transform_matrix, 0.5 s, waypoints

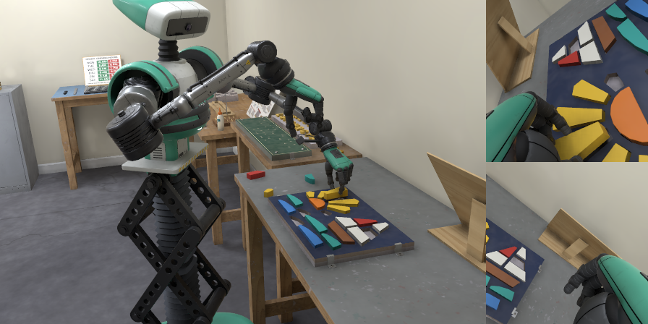R 477 -262 1219, 1 0 -100, 87 49 1, 27, tips 15 18 125, 15 76 126, 7 44 74, -10 40 66, -21 39 60. L 511 157 901, 2 -2 -100, -72 70 -3, 15, tips 15 -26 124, 16 -68 125, 7 -44 67, -10 -41 60, -21 -40 55. Base. Camera 665 -1371 1522, -28 90 -32, 96 28 -5
right matrix: -0.495 0.869 0.009 0.477 0.869 0.495 0.000 -0.262 -0.005 0.008 -1.000 1.219; gripper: 0.027; thumb: 0.015 0.018 0.125; index: 0.015 0.076 0.126; middle: 0.007 0.044 0.074; ring: -0.010 0.040 0.066; little: -0.021 0.039 0.060
left matrix: -0.699 -0.715 0.016 0.511 -0.715 0.698 -0.024 0.157 0.006 -0.029 -1.000 0.901; gripper: 0.015; thumb: 0.015 -0.026 0.124; index: 0.016 -0.068 0.125; middle: 0.007 -0.044 0.067; ring: -0.010 -0.041 0.060; little: -0.021 -0.040 0.055
base: 0.000 0.000 0.000

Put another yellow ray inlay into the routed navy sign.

right matrix: -0.495 0.869 0.009 0.476 0.869 0.495 0.000 -0.262 -0.005 0.008 -1.000 1.219; little: -0.021 0.040 0.060
left matrix: -0.699 -0.715 0.016 0.511 -0.715 0.698 -0.024 0.158 0.006 -0.029 -1.000 0.900; gripper: 0.000; thumb: 0.017 -0.032 0.123; index: 0.016 -0.063 0.124; ring: -0.010 -0.042 0.059; little: -0.021 -0.040 0.054
